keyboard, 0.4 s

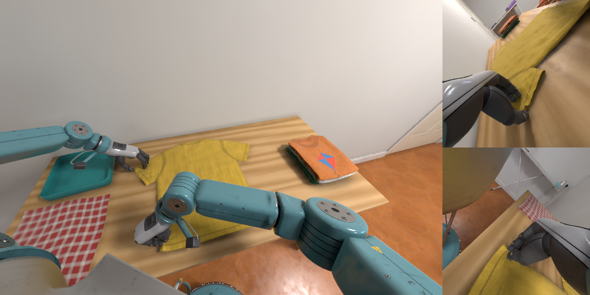R -170 500 123, 3 100 1, -97 3 -25, 0, tips 16 38 125, 22 51 126, 4 44 123. L -340 512 387, 3 100 1, -94 3 -33, 33, tips 16 -23 125, 21 -71 125, 4 -71 125. Base. Head 20 46. Camera 528, 0 72 70, 100 0 0

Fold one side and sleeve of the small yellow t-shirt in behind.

L> d2 r1 x12 thumb 0 -7 0 index 0 5 0 middle 0 5 0
